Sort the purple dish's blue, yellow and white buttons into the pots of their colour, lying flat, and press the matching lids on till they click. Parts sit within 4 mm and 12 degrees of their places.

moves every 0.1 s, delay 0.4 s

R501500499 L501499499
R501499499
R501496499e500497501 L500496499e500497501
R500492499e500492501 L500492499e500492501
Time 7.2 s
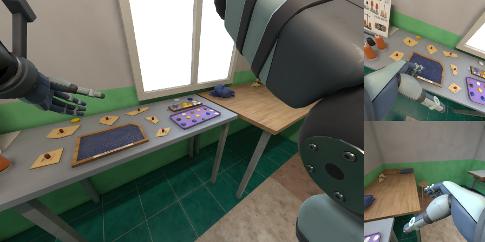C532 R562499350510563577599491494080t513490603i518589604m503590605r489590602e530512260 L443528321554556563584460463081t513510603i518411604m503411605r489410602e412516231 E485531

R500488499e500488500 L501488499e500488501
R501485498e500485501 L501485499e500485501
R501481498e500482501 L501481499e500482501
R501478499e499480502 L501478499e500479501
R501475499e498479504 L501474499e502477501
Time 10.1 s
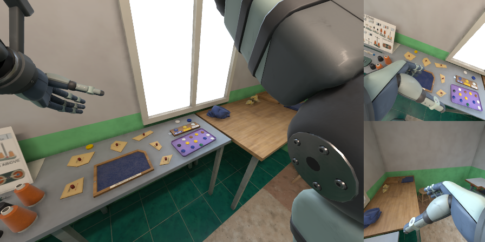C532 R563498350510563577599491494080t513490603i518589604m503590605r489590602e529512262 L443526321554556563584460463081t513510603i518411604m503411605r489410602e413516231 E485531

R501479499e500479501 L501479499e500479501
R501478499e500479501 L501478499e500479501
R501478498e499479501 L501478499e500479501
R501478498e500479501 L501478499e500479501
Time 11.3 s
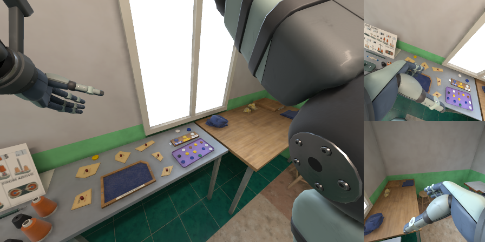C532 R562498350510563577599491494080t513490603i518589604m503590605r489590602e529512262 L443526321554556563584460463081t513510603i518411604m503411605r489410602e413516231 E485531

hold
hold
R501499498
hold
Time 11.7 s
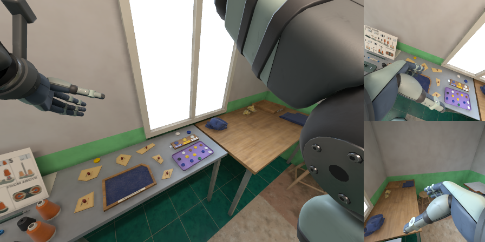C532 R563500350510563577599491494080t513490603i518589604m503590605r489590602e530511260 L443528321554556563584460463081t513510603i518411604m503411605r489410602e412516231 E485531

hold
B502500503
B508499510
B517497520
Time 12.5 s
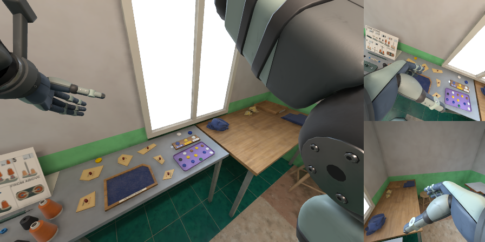C531 R562499350510562578599491494080t513490603i518589604m503590605r489590602e530512260 L443527321554555563584460463081t513510603i518411604m503411605r489410602e412516232 E485531

B551494561
B555494565
B557495567
B557495567
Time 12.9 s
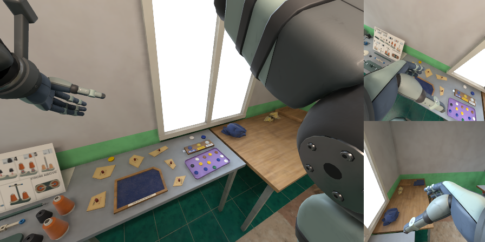C532 R562500350510563577599491494080t513490603i518589604m503590605r489590602e530512258 L443528321554556563584460463081t513510603i518411604m503411605r489410602e412516231 E485531

B556495567
B555495565
B552495561
B546495555
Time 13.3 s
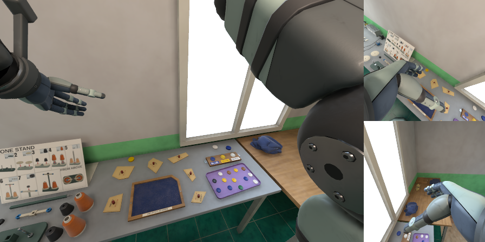C532 R562500350510563577599491494080t513490603i518589604m503590605r489590602e530512257 L443528321554556563584460463081t513510603i518411604m503411605r489410602e412516230 E485531

B540495548
B532496539
L501498495 B525497530
B516498519
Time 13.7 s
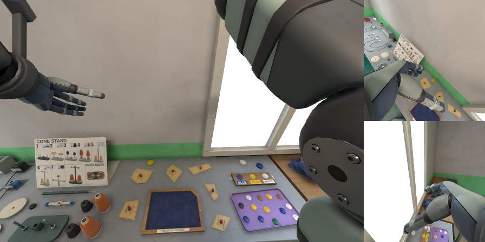C532 R563500350510563577599491494080t513490603i518589604m503590605r489590602e531511256 L443528320554556563584460463081t513510603i518411604m503411605r489410602e413516229 E485531

B508499509
hold
hold
hold
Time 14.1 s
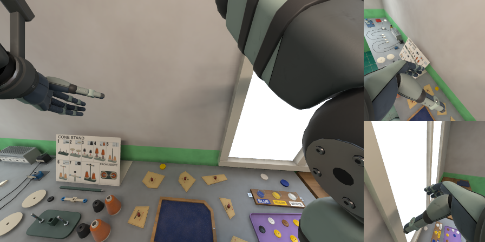C532 R563500349510563577599491494080t513490603i518589604m503590605r489590602e530511257 L443528320554556563584460463081t513510603i518411604m503411605r489410602e412516229 E485531

hold
hold
hold
hold
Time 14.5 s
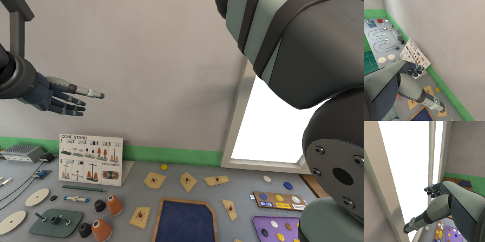C532 R563499350510562577599491494080t513490603i518589604m503590605r489590602e530511260 L443527320554555563584460463081t513510603i518411604m503411605r489410602e412516231 E485531

hold
L501499497 E499500
R501500498 E486509
E458527
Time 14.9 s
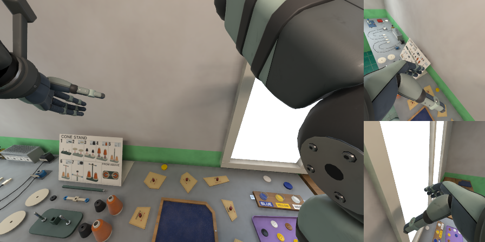C532 R562500350510563577599491494080t513490603i518589604m503590605r489590602e530511260 L443528321554556563584460463081t513510603i518411604m503411605r489410602e412516231 E485531

E424549
E397566
E388571
E398564
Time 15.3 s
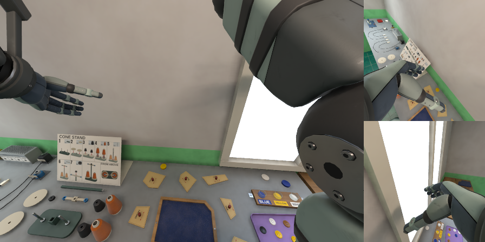C533 R559499352508563578600491497080t513490603i518589604m503590605r489590602e529511261 L441527319553556564585460465081t513510603i518411604m503411605r489410602e412516229 E484532

L502499499 E429545
hold
hold
hold
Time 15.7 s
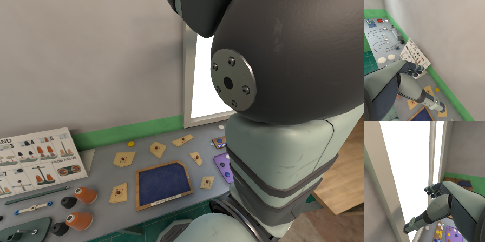C547 R506494368477563574593491536080t513490603i518589604m503590605r489590602e514506272 L410522292523556580592460501081t513510603i518411604m503411605r489410602e419511197 E461547

hold
hold
hold
hold
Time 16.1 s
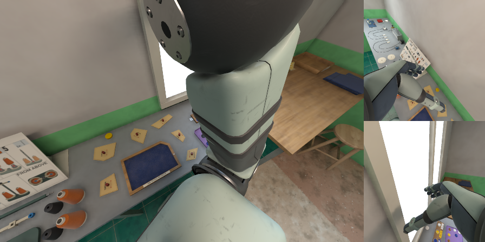C554 R481492369464563569585491553080t513490603i518589604m503590605r489590602e506504276 L400520276508556583590460518081t513510603i518411604m503411605r489410602e426508185 E450554

Rm500498500
Ri498500500m500483498r500489501
Ri496500500m500460486r500467495
Ri495500500m501452466r501448474
Rm502464461r502455458
Rm502484470r502476458
Rr501494475
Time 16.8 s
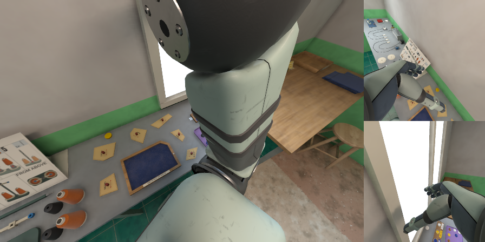C554 R480492369463563569584491553080t513490603i517589604m503586605r489588602e506504276 L400520276508556583590460518081t513510603i518411604m503411605r489410602e426508185 E450554

Rr501501491
Rr500500497
R502501501m500500499r500500499
R505507506498501500500
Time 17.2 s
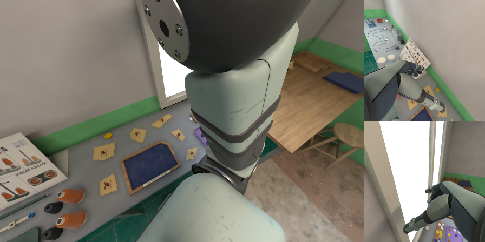C554 R480492369463563569584491553060t513490603i513587604m505537567r491534565e506504276 L400520276508556583590460518081t513510603i518411604m503411605r489410602e426508185 E450554

R508517514496501500500
R512529524493502499500
R516541530491502498500
R518553534489502497500e516499531
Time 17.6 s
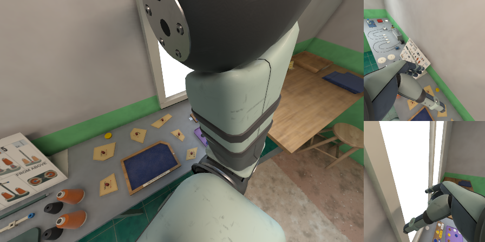C554 R480492369464563569584491553060t513489603i513587604m505537563r492534556e506504276 L400520276508556583590460518081t513510603i518411604m503411605r489410602e426508185 E450554

R519563534488501497500e521500537
R519572532487500497500e523504541
R517578525487499497500e525507541
R515581518487497496500e526511543
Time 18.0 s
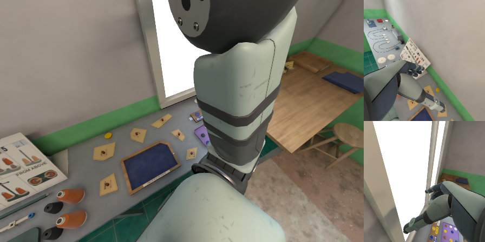C554 R485506379467571562586495551060t513489603i513587604m505537562r492534556e509503283 L400520276508556583590460518081t513510603i518411604m503411605r489410602e426508185 E450554

R511581511487495496500e528515544
R508578503488493497500e528519543
R504573496490492499500e529522540
R501565491492491500500e529525536
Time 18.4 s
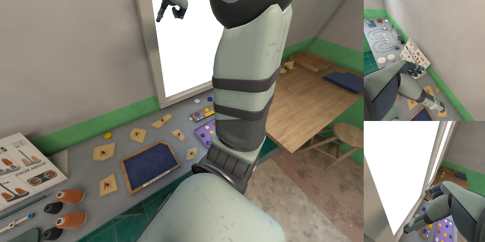C554 R492538391470583548585501552060t513489603i513587604m505537562r492534556e519504298 L400520276508556583590460518081t513510603i518411604m503411605r489410602e426508184 E450554

R498557487494490501500e527527533
R497548484495490502500e525527529
R496538484497491504500e523526524
R495530485498493504500e519524519
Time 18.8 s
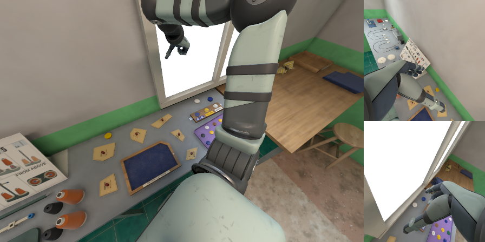C554 R495570392469590531580508560060t513489603i513587604m505537562r492534556e532511315 L400520276508556583590460518081t513510603i518411604m503411605r489410602e426508184 E450554

R496522487499494504500e515521514
R496515489499495503500e511516510
R498508492500497502500e507511507
R499504495500498501500e503505504
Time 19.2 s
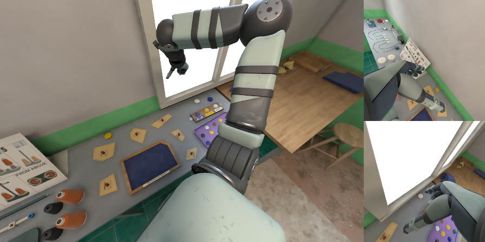C554 R493590386462590521571514569060t513489603i513587604m505537562r492534556e543522327 L400520276508556583590460518081t513510603i518411604m503411605r489410602e426508184 E450554

hold
hold
hold
hold
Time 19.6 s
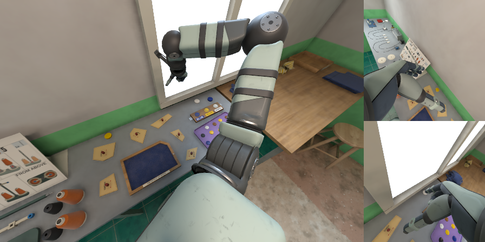C554 R491595383457589518566517573060t513489603i513587604m505537562r492534556e549529331 L400520276508556583590460519081t513510603i518411604m503411605r489410602e426508184 E450554

hold
R501498498
R501497497
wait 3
R500500499
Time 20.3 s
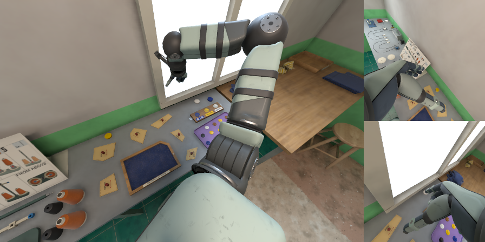C554 R491596382457589517565517574060t513489603i513587604m505537562r492534556e549530331 L400520276508556583590460519081t513510603i518411604m503411605r489410602e426508184 E450554

R499504498499499500500
R497510497498496500500e500509506
R495518497497493500500e502517511
R493526496495491500500e503524514
R493533495494489500500e505530516
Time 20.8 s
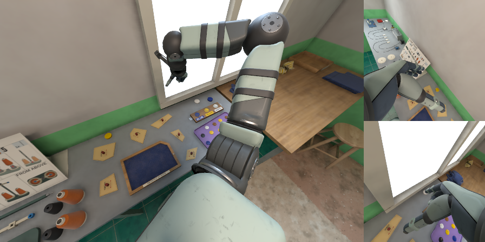C554 R491596382457589517565517574060t513489603i513587604m505537562r492534556e549530331 L400520276508556583590460519081t513510603i518411604m503411605r489410602e426508184 E450554

R495539495494488500500e509535516
R499542495494487501500e513541515
R505545495495488501500e519545511
R513545496496490501500e522548506
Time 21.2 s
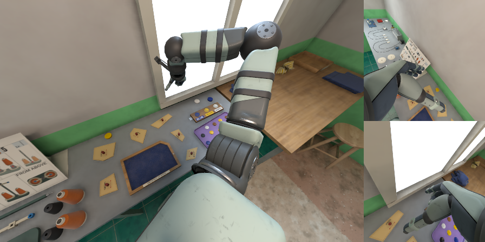C554 R489603381456589509559521578060t513489603i513587604m505537562r492534556e550535335 L400520276508556583590460518081t513510603i518411604m503411605r489410602e426508184 E450554

R523545498497492500500e526548500
R534543501499495498500e533544492
R545540503501497497500e535538485
R556536504502499494500e537534479
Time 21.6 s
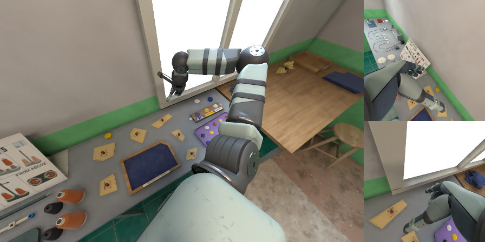C554 R488620379455589494544528585060t513489603i513587604m505537562r492534556e556552341 L400520276508556583590460519081t513510603i518411604m503411605r489410602e426508184 E450554

R565531504503501492500e538528474
R573525503504502489500e537518470
R578517501505503486500e535507468
R579510499505503484500e531502468
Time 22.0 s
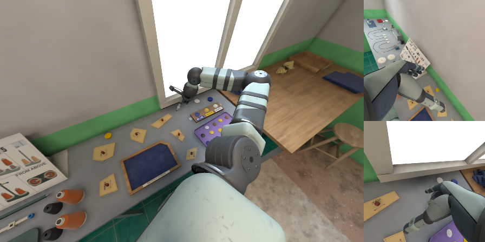C554 R502639379459590488538529588060t513489603i513587604m505537562r492534556e569570338 L400520276508556583590460518081t513510603i518411604m503411605r489410602e426508184 E450554

R574503498505504485500e526495470
R568498496504504485500e522494473
R557494495503503487500e515492477
R545493496502502489500e511492483
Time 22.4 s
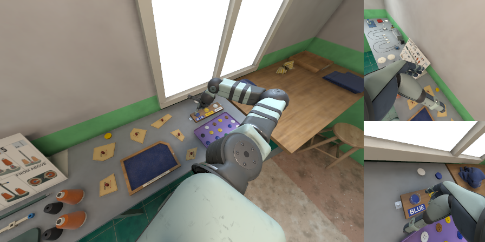C554 R532651381472596493543519588060t513489603i513587604m505537562r492534556e584579325 L400520276508556583590460518081t513510603i518411604m503411605r489410602e426508184 E450554

R530494496501501492500e507495489
R516496497e504496494
Re502498498
hold
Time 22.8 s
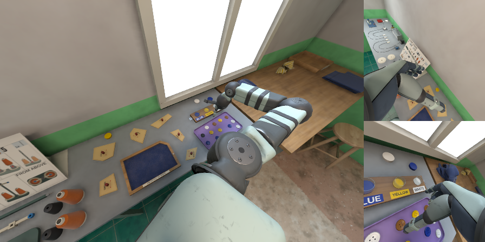C554 R561651380493600499550505586060t513489603i513587604m505537562r492534556e593577313 L399520276508556583590460519081t513510603i518411604m503411605r489410602e425508184 E450554

hold
hold
hold
hold
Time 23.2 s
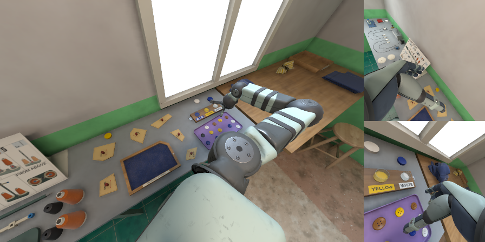C554 R569649379500600500551500586060t513489603i513587604m505537562r492534556e595575310 L399520276508556583590460519081t513510603i518411604m503411605r489410602e426508185 E450554

R499500498
hold
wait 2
R501502499t500503501i500497501
R501506499t500506501i500494500
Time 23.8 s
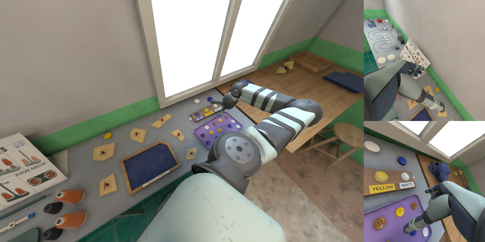C554 R569649379500600500551500586060t513489603i513587604m505537562r492534556e595575310 L399520276508556583590460519081t513510603i518411604m503411605r489410602e426508184 E450554

R500510499t500508500i500491496
R500513498t500510495i500489491
R501517498501501499500t500511490i500490488
R502520498t500511488i501491490
R501521498t500510490i500497494
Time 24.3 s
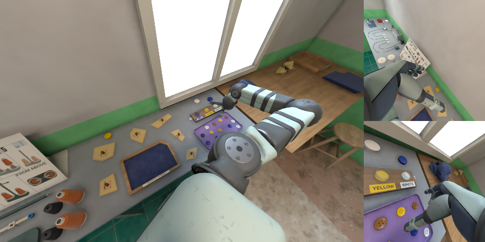C554 R569651379500600500551500586053t513493604i513582605m505537562r492534556e595575310 L399520276508556583590460519081t513510603i518411604m503411605r489410602e426508184 E450554

R501521497t500505494i500497497
R501520498t500503497i500498499
R501520498t500503499i500496499
R500517498t500508499i501492498m500500498r500500498
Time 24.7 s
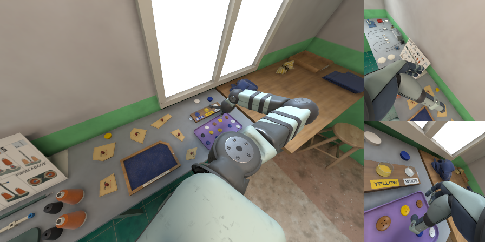C554 R569659379501600500552499585033t513507595i513569593m505537562r492534556e594576312 L399520276508556583590460519081t513510603i518411604m503411605r489410602e426508184 E450554

R500514498t500502500i500498500m499500500r500499500
R501510498t500499500i500501501m500500501r500500501
R501506498m500500501r500500501
R500503498
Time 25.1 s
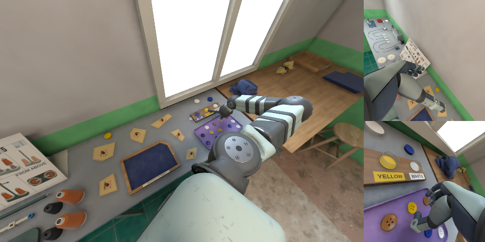C554 R570668378501600500552499585026t513512590i513566591m505537562r492534556e592576315 L399520276508556583590460519081t513510603i518411604m503411605r489410602e426508184 E450554

Ri500501500
hold
hold
R500503499t500503500i500496500
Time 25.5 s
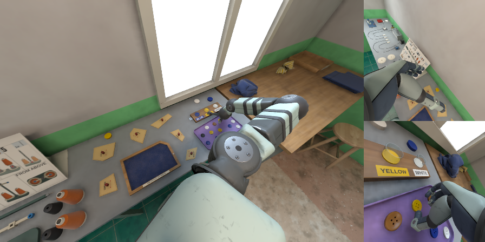C554 R570672378501600500552499585025t513513590i513565592m505537562r492534556e591577317 L399520276508556583590460519081t513510603i518411604m503411605r489410602e426508184 E450554

R500508499t500504500i500495500
R500509499
R500506499t501503500i501495500
Ri501495500
Ri501495500
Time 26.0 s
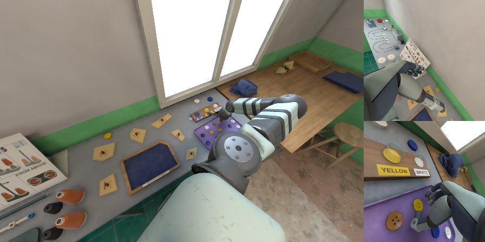C554 R570673378501600500552499585024t513513590i513564592m505537562r492534556e590577317 L399520276508556583590460519081t513510603i518411604m503411605r489410602e426508184 E450554

Rt500502500i500495500
Rt500504500i500495500
Rt500504500i500495500
R500498499t500501500i500499500
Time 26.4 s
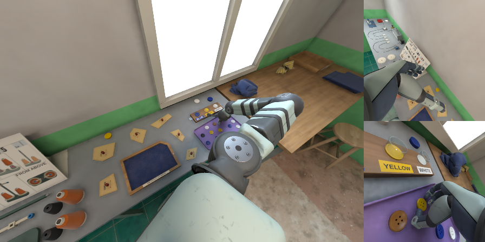C554 R570676378501600500552499585017t514517590i514558592m505537562r492534556e589577319 L399520276508556583590460519081t513510603i518411604m503411605r489410602e426508184 E450554

R500494499t500502499i500497498m500500499r500500499
R499489500500498500500t500504499i501496498m500500497r500500497
R497481502500493500500
R495475504500488500500t500503499m500500497
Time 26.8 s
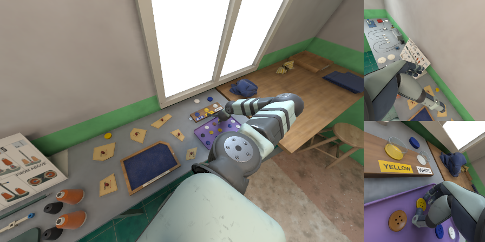C554 R570676378501600500552499585014t514519591i514555592m505536562r492534556e589577319 L399520276508556583590460519081t513510603i518411604m503411605r489410602e426508184 E450554

R491473507500484500500t500502499m500500497r500500498
R488476511500482500500
R482484517500481500500r500501498
R478493521500481501500
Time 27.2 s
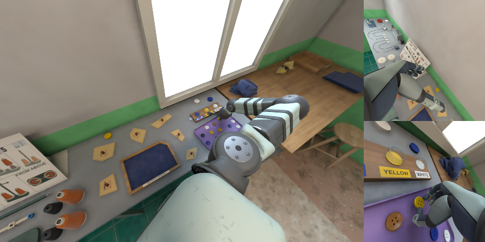C554 R569670379501600500546499589012t514520591i515555592m505537560r492534553e591577316 L399520276508556583590460519081t513510603i518411604m503411605r489410602e426508184 E450554

R474499524500481501500
R475500524500481500500
R475500523500482500500
R477501521500484500500
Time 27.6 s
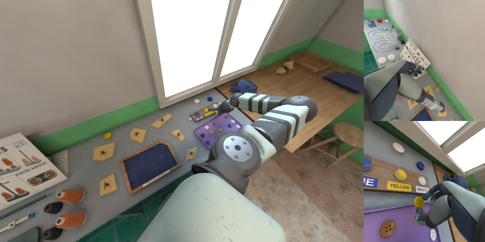C554 R563662385501600500522500598012t514521591i515555592m505537557r492534551e593575313 L399520276508556583590460518081t513510603i518411604m503411605r489410602e425508185 E450554

R482505517501488500500
R488508510501494500500
R494506504
hold
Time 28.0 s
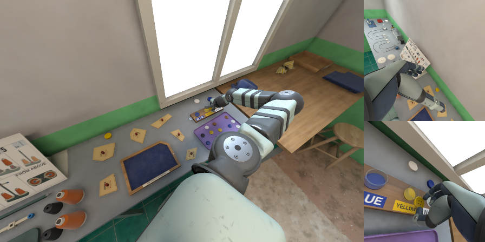C554 R553663395500600500495500600012t514521591i515555592m505537557r492535551e588575320 L399520276508556583590460519081t513510603i518411604m503411605r489410602e426508184 E450554

R501499499
hold
R501499499
R501501500
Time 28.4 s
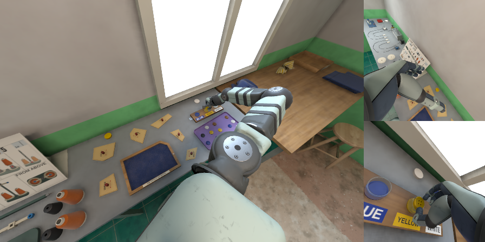C554 R548666400501600500487500599012t514521591i515555592m505537557r492535551e583576326 L400520276508556583590460519081t513510603i518411604m503411605r489410602e426508184 E450554

R502502501
R502501501
hold
hold
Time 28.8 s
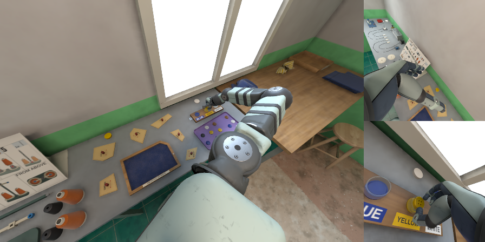C554 R549666400501600500487500599012t514521591i515555592m505537557r492535551e583576326 L400520276508556583590460518081t513510603i518411604m503411605r489410602e426508184 E450554

hold
R500499498t500501499i500498499
R500500498t500501500i500499500
Rt500499500i500501500
R500498497
R502493493t500498500i500502500
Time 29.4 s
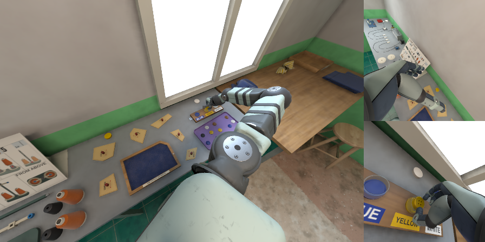C554 R549666401501600500487500599012t514521591i515555592m505537557r492535551e582576327 L400520276508556583590460519081t513510603i518411604m503411605r489410602e426508184 E450554

R505489487t499496500i499506500m500500502r500499502
R511491473t499493499i499508499m500500504r500499503
R516496460t499492499i499509499m500500504r500499504
R519501451t500495499m500500503
